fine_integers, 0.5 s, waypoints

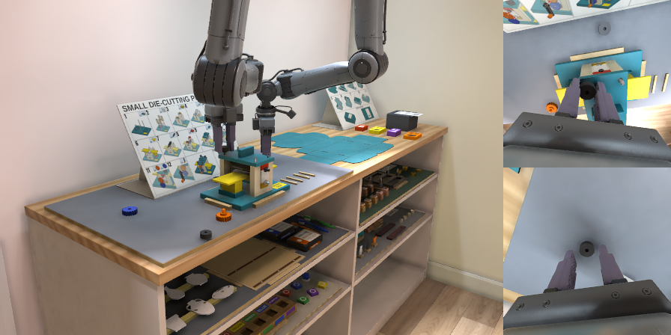R 352 -234 894, 0 0 -100, -70 71 0, 39. L 256 81 987, 0 0 -100, -35 -94 0, 26. Base. Camera -578 988 1307, 60 -74 -30, -78 -63 0
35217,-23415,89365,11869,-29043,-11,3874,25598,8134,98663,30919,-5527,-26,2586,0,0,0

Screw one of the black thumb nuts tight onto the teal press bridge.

35247,-23405,89374,11870,-29046,-11,3874,25713,8145,98071,30543,-7344,-39,35,-13,41,0
